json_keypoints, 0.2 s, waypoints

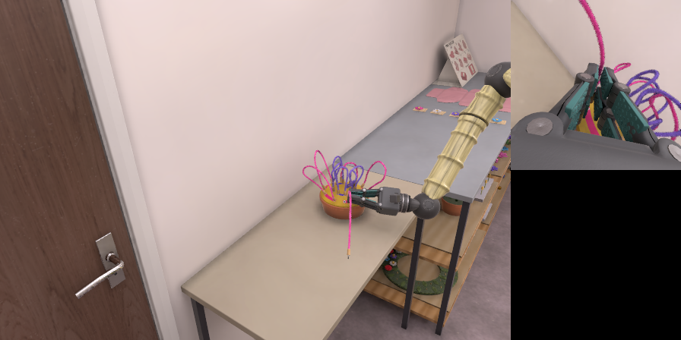R 741 -187 118, 91 40 8, 30 -80 53, 7. Base. Camera 282 865 847, 56 -68 -48, -79 -61 -8
{"arm": {"points": [631.7, -235.0, 107.5, 737.4, -176.7, 110.5, 745.3, -198.0, 124.6]}, "base": [0.0, 0.0, 0.000]}

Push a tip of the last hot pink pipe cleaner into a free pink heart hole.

{"arm": {"points": [646.1, -234.3, 99.9, 752.5, -177.7, 103.5, 759.4, -196.3, 115.8]}, "base": [-0.1, 0.0, -0.001]}
